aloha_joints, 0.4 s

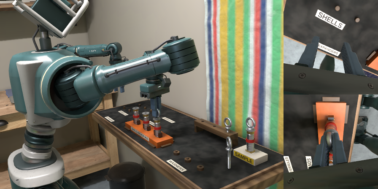R joints 108 39 -104 119 -79 81 -26, 374 -122 132, 0 0 -100, -97 -23 0, 8. L joints 105 67 -100 115 -83 91 -118, 405 297 144, 1 0 -100, 25 -97 0, 42. Torso joints 383. Base. Camera -151 -1025 484, 44 86 -25, 88 -48 -8
[1.837, 1.163, -1.739, 2.000, -1.445, 1.590, -2.059, 0.38, 1.885, 0.677, -1.813, 2.083, -1.376, 1.421, -0.446, 0.07, 0.383, 0.000, 0.000, 0.000]

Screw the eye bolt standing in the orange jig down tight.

[1.837, 1.164, -1.739, 2.000, -1.445, 1.591, -2.061, 0.38, 1.941, 0.662, -1.874, 2.080, -1.344, 1.373, 0.518, 0.06, 0.382, 0.000, 0.000, 0.000]
